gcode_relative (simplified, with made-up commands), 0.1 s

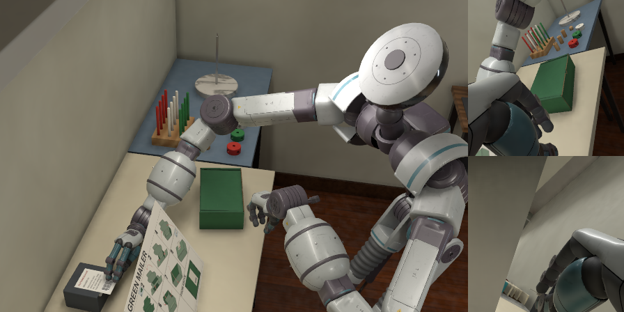R 915 -123 881, 59 65 -48, 31 36 88, 1, tips 22 46 154, 30 67 155, 5 67 155. L 451 -70 992, 0 -9 -100, -14 99 -9, 19, tips 21 -39 153, 30 -78 155, 6 -78 154. Base. Camera 1076 1097 2243, -32 -73 -60, -92 38 3

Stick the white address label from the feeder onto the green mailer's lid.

T1 G91 G1 X0.0 Y0.0 Z0.0 A0.0 B0.0 C0.0 S0.3
T1 M100 (thumb) 0.0 0.2 -1.3
T1 M100 (index) 0.0 -4.3 -1.0
T1 M100 (middle) 0.4 -1.3 -0.7
T2 G91 G1 X0.0 Y0.0 Z0.0 A0.0 B0.0 C0.0 S18.5
